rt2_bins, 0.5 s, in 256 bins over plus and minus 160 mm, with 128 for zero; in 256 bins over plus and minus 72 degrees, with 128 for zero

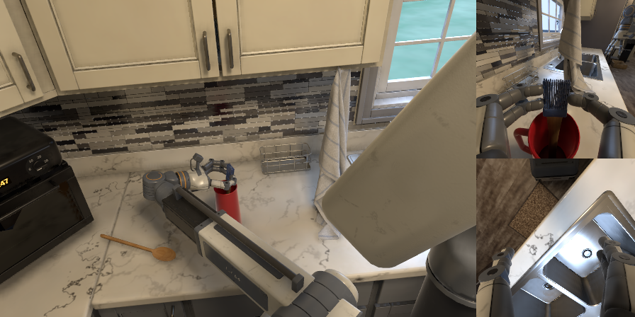R 663 -13 171, 0 0 -100, 0 100 0, 126, tips 0 -75 146, 12 74 147, -12 74 147. L 326 625 217, 90 -38 -20, -39 -92 -1, 30, tips 0 24 129, 12 -23 130, -12 -23 130. Camera -279 15 870, 59 57 -57, 65 -75 -7

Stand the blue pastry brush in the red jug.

0 128 128 128 128 128 128 0 128 128 128 128 128 128 128 128 128 127 128 107 129 128 128 223 128 128 128 128 128 128 128 128 128
